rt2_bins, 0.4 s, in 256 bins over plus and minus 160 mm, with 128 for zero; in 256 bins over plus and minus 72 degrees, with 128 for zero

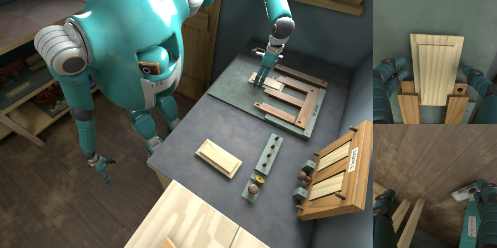R -34 -403 358, 23 4 -97, -78 61 -16, 126, tips 0 -75 146, 12 74 147, -12 74 147. L 377 390 887, 2 1 -100, -18 98 1, 90, tips 0 55 145, 12 -53 147, -12 -52 147. Base. Camera 577 -313 1461, -40 39 -83, 71 70 -1

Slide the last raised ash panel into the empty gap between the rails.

0 128 128 128 128 128 128 0 128 128 128 128 128 128 128 128 128 136 84 149 128 128 127 59 128 128 128 128 130 128 128 128 128 128 128 128
